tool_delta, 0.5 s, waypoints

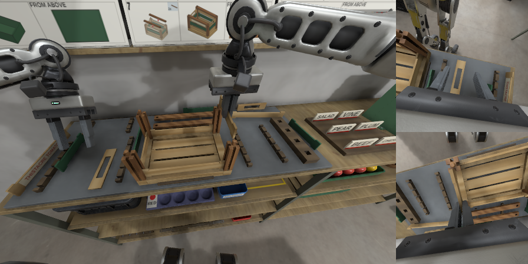R 84 228 312, -1 100 4, -99 0 -13, 5. L -324 269 230, 7 86 -51, -99 0 -13, 56. Base. Camera 425, 0 70 71, 100 0 0

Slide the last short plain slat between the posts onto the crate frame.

R502500518501501500495 L500500500 B500500500
